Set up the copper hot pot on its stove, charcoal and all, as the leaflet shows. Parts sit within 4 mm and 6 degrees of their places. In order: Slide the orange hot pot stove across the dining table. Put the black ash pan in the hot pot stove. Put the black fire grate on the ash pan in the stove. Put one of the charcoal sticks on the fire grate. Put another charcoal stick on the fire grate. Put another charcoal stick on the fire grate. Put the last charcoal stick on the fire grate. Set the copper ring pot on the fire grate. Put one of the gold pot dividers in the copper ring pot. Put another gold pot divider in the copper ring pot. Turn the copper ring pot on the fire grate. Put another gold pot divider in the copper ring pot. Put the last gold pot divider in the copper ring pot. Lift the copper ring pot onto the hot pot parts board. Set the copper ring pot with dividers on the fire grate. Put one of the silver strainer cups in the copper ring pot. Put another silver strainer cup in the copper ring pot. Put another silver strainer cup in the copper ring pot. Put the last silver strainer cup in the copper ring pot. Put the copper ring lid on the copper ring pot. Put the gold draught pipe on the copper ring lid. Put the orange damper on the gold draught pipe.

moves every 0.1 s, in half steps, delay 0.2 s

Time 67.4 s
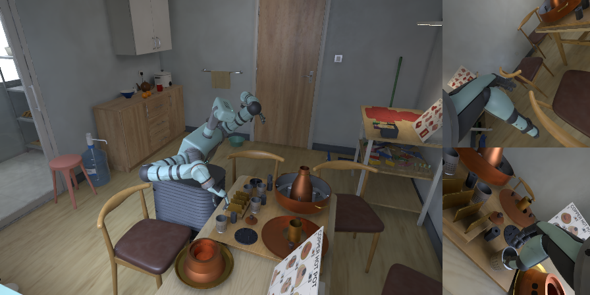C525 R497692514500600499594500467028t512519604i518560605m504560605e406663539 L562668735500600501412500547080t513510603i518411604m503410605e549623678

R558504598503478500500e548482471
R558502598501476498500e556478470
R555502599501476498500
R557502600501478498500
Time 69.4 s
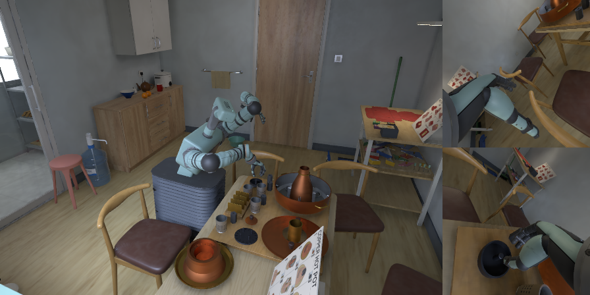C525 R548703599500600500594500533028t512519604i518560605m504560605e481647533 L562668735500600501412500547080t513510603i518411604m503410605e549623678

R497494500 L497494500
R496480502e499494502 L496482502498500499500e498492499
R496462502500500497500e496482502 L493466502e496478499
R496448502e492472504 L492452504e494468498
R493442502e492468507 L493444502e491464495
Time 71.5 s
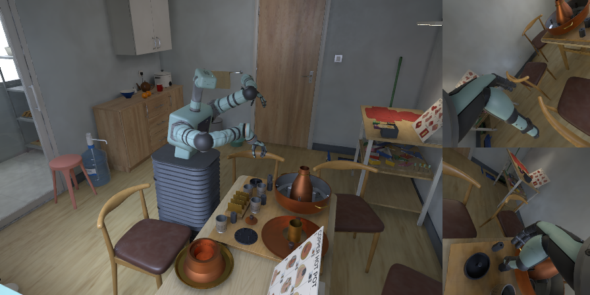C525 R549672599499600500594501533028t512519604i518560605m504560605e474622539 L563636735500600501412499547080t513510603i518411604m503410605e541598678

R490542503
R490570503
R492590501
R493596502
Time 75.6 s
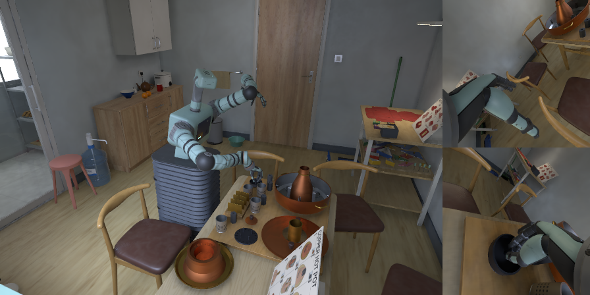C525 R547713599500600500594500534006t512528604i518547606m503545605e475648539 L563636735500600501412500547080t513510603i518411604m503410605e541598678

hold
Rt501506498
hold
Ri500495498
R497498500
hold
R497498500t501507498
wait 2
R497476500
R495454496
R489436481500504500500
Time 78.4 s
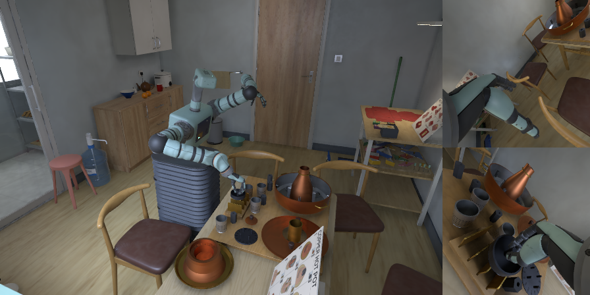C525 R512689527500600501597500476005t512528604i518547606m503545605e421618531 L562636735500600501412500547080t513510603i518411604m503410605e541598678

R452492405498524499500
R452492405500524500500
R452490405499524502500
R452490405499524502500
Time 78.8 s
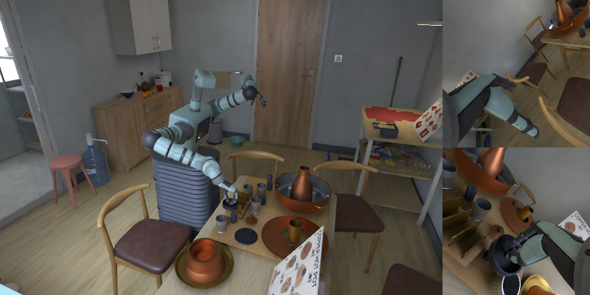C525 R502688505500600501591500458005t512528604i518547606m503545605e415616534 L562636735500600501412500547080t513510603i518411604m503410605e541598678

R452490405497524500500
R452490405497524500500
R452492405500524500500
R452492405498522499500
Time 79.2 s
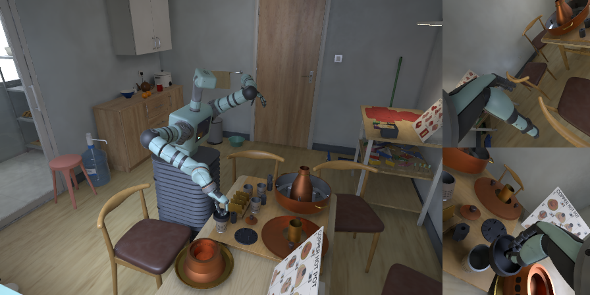C525 R492687484500600501582500443005t512528604i518547606m503545605e415616534 L562636734500600501412500547080t513510603i518411604m503410605e541598678

R451492406497522500500
R453494408499524502500
R459500415499522502500
R469518438497516500500e538528487
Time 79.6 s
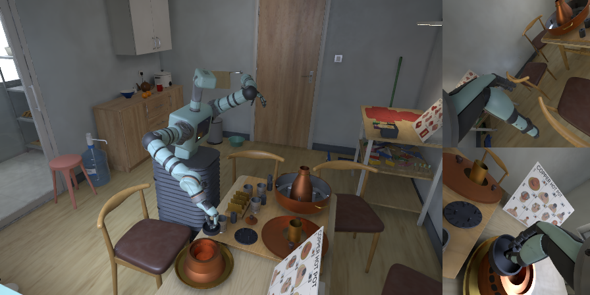C525 R482686465500600501572500431005t512528604i518547606m503545605e419620531 L562636734500600501412500547080t513510603i518411604m503410605e541598678

R481534462497510500500
R492540484
R497540498
R498522503
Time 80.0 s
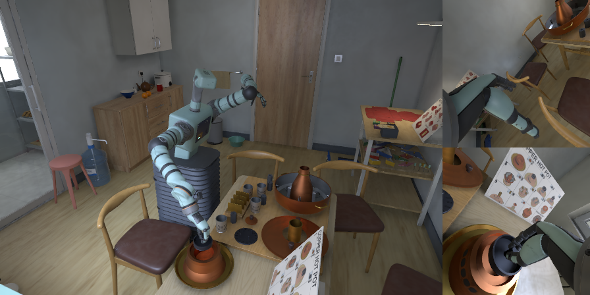C525 R476692452500600501565500424005t512528604i518547606m503545605e425626529 L563636734500600501412500547080t513510603i518411604m503410605e541598678

R499504504
hold
R499496504500502500500
hold
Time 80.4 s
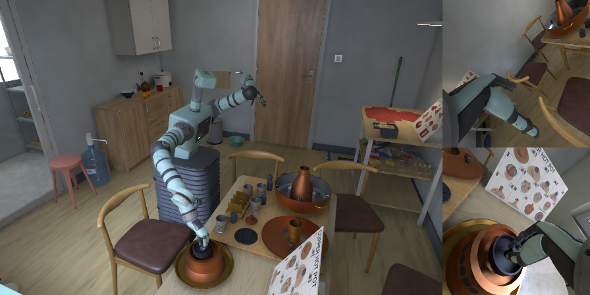C525 R476697452500600500565500424005t512528604i518547606m503545605e426627529 L562636735500600501412500547080t513510603i518411604m503410605e541598678

hold
hold
R500494503
R503498502497500498500
R506508502493500492500
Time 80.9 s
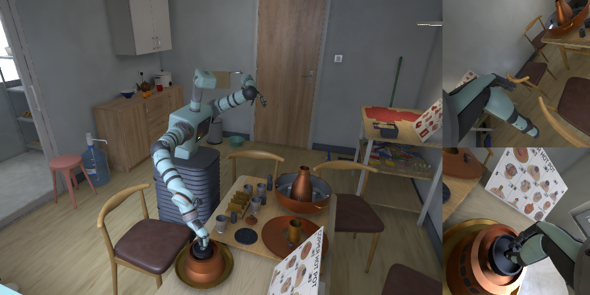C525 R476697452500600500564500423005t512528604i518547606m503545605e426627529 L562636734500600501412500547080t513510603i518411604m503410605e541598678

R503518502495500491500
R500524503
R500524503
R500524503t502507498m500499500
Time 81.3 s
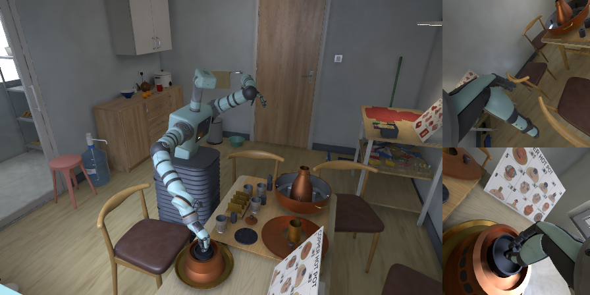C525 R477701452505600497564495423005t512528604i518546606m503545605e426630528 L562636735500600501412500547080t513510603i518411604m503410605e541598678

R498522503
R498520503
R498514503
hold
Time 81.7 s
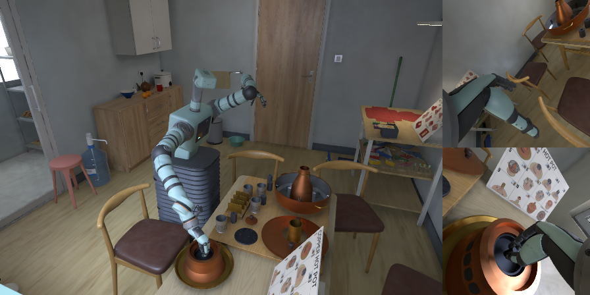C525 R477707452505600497564495423005t513528604i518547606m503545606e427633528 L562636734500600501412500547080t513510603i518411604m503410605e541598678

hold
R500496503t501505499i500495498
R500494503t500502500i500498500m500499500
Rt500499500i500501500m500501500
R499492502t500499500i500501500m500502500
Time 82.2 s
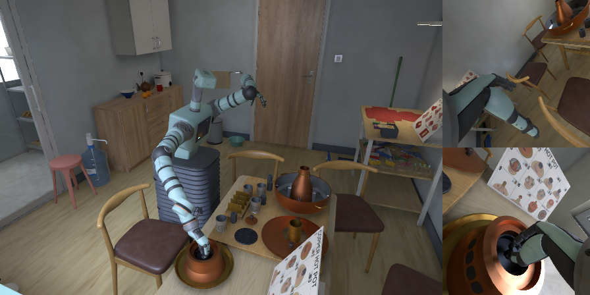C525 R477708452504600497564495423006t513528605i518547606m503545606e427634528 L562636734500600501412500547080t513510603i518411604m503410605e541598678

R499476502t500498500i500502500m500503500
R498456503t500498500i500503500m500503500
R501432506t500495500i499507500m500507500
R504420508t500490500i500512499m500513500
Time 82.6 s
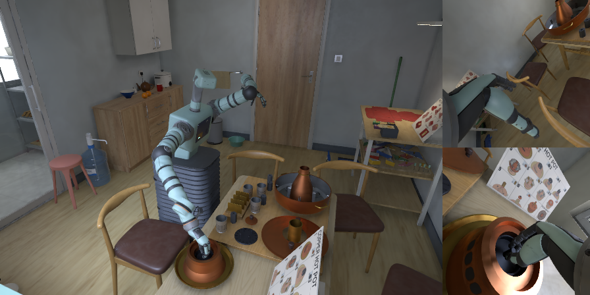C525 R477703452504600497564495423010t513526605i518549606m503548606e426631528 L562636734500600501412500547080t513510603i518411604m503410605e541598678

R517434518500502500500t500485500i500515499m500516500
R532460527502506501500t500482499i500517499m500517499
R553488543503512502500t500481500i500518500m500518500
R570504557502514501500t500481500i500518500m500518500
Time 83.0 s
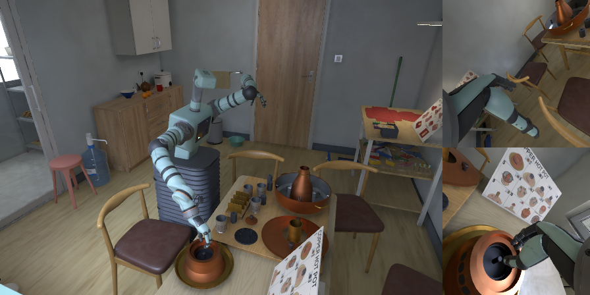C525 R481691455504600497562495422041t513512605i518565605m503564606e423624530 L562636735500600501412500547080t513510603i518411604m503410605e541598678

R579510564500516503500t500484499i500515500m500518500
R581512565502516501500i500511499m500514499e542500495
R578514566502516501500i500507498
R578514566502516501500
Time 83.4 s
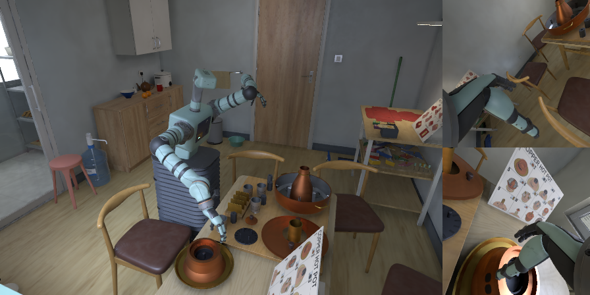C525 R496693466502600498554497416080t513492604i518585606m503584606e429623529 L562636734500600501412500547080t513510603i518411604m503410605e541598678

R581516565502518501500
R578516563502518501500
R564522555502514501500i500503499
R550530544502510501500
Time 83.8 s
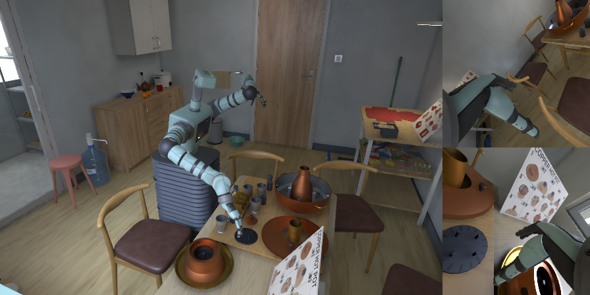C525 R513697480500600499543499410081t513490603i518586605m503590605e441625528 L562636735500600501412500547080t513510603i518411604m503410605e541598678

R529532528
R512530514500502500500
R502516504
R499502502
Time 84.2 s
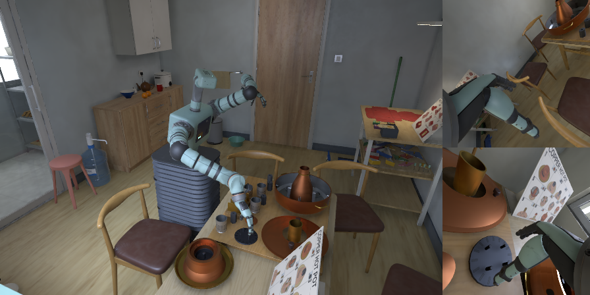C525 R523704488499600500537500407081t513490603i518588605m503590605e449630529 L563636735500600501412500547080t513510603i518411604m503410605e541598678

hold
hold
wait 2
R499496504
hold
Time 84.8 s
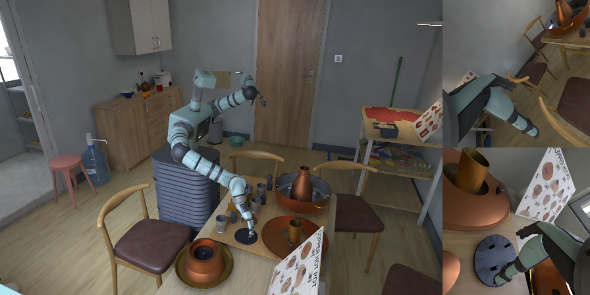C525 R523706488500600500537500407081t513490603i518588605m503590605e449630529 L562636735500600501412500547080t513510603i518411604m503410605e541598678

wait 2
Rm500499500
Ri499501500m500487500
Ri497501499m501460488
Ri496501499m501453471
Rm502465461
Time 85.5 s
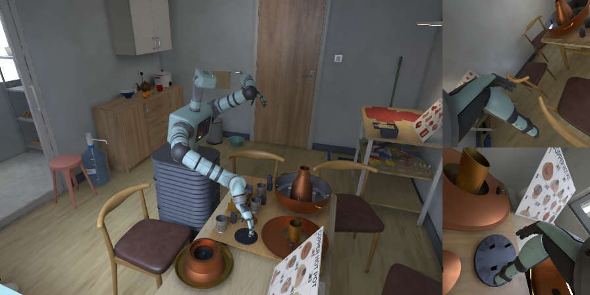C525 R523706488500600500537500407081t513490603i517588604m503581605e449630529 L562636735500600501412500547080t513510603i518411604m503410605e541598678

Rm501485469
Ri499500500
hold
hold
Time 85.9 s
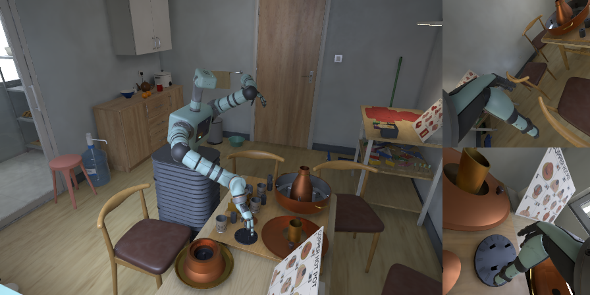C525 R523706488500600500537500407061t513490603i514589604m505538565e449630529 L562636735500600501412500547080t513510603i518411604m503410605e541598678

hold
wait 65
R498512503501500498500t500505502i499494502
R498528503
R498532503
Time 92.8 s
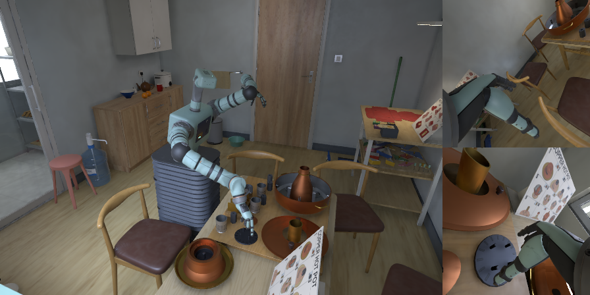C525 R523707488500600500537500407060t513490604i513588604m505537562e449631529 L562636735500600501412500547080t513510603i518411604m503410605e541598678

R498526503
R499514502
hold
hold
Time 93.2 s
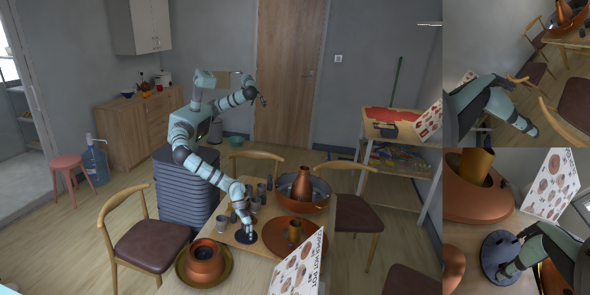C525 R523714488500600501537501407053t513495605i512583606m505537562e451634529 L563636735500600501412500547080t513510603i518411604m503410605e541598678

hold
Rt500504500i500497500
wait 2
Rt500503499i500498499
Rt500503500i500497500
Rt500504500i500496500
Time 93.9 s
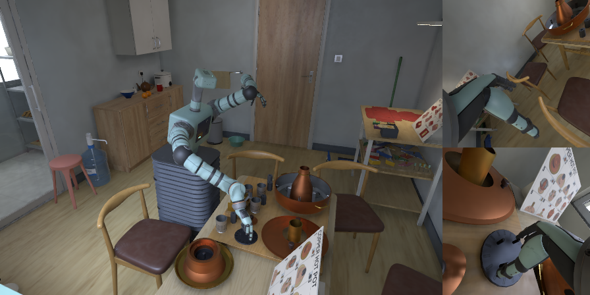C525 R523714488500600501537500407044t513501605i512578605m505537562e451634529 L562636735500600501412500547080t513510603i518411604m503410605e541598678

Rt500505500i500495500
Rt500501500i500499500
Rt500503500i500498500
Rt500506501i501494501m500500497
hold
Rt500507500i500493500
Rm500500497
hold
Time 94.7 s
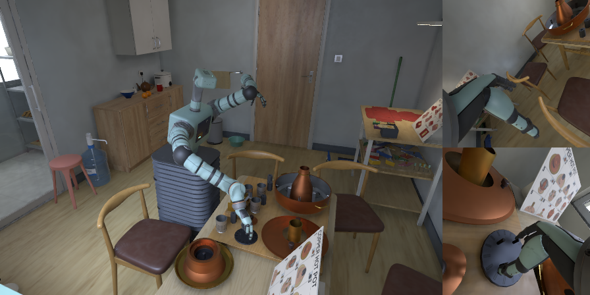C525 R523714488500600501537500407041t513503605i512576605m505537558e451634529 L563636735500600501412500547080t513510603i518411604m503410605e541598678

Rm500500497
R496484502m500500497
R496466502
R491448495498504499500
R478436486498514499500
R456434468500526500500e480470500
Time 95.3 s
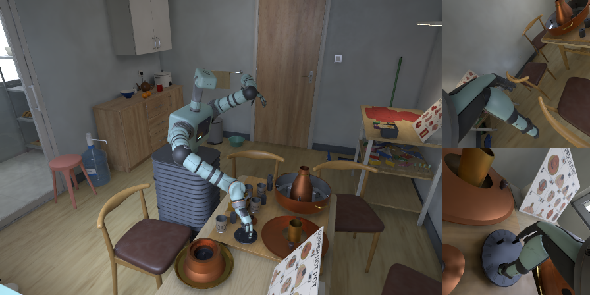C525 R523710488500600500536500407041t513503604i512576605m505537555e448631528 L563636734500600501412500547080t513510603i518411604m503410605e541598678

R436440453502538501500e477474500
R424448441500548500500e483480499
R419454437499552502500
R416460435499552502500
